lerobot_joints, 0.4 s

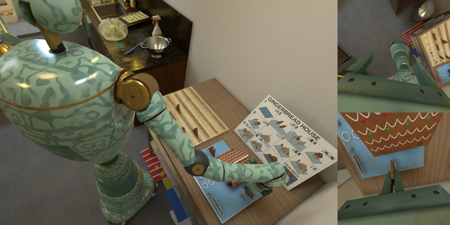R joints -24 42 72 55 71 -107 -85, 1 -752 116, 0 0 -100, 70 -71 0, 6. L joints 136 51 -110 117 158 -112 99, 346 223 520, 0 0 -100, 0 -100 0, 110. Torso joints 532. Base. Camera -335 -433 942, 62 16 -77, 29 -96 3
{"right_j1.pos": -24.4, "right_j2.pos": 41.8, "right_j3.pos": 72.0, "right_j4.pos": 54.6, "right_j5.pos": 70.7, "right_j6.pos": -107.1, "right_j7.pos": -85.4, "right_grip.pos": 5, "left_j1.pos": 136.4, "left_j2.pos": 50.5, "left_j3.pos": -110.3, "left_j4.pos": 117.0, "left_j5.pos": 158.4, "left_j6.pos": -112.3, "left_j7.pos": 98.6, "left_grip.pos": 100, "t1.pos": 532.4, "forward.pos": 0.0, "left.pos": 0.0, "turn_left.pos": 0.0}

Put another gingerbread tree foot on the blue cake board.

{"right_j1.pos": -23.0, "right_j2.pos": 42.1, "right_j3.pos": 69.6, "right_j4.pos": 49.6, "right_j5.pos": 67.6, "right_j6.pos": -100.4, "right_j7.pos": -89.7, "right_grip.pos": 6, "left_j1.pos": 136.4, "left_j2.pos": 50.5, "left_j3.pos": -110.3, "left_j4.pos": 117.0, "left_j5.pos": 158.4, "left_j6.pos": -112.3, "left_j7.pos": 98.7, "left_grip.pos": 100, "t1.pos": 532.5, "forward.pos": -0.1, "left.pos": -0.1, "turn_left.pos": 0.0}
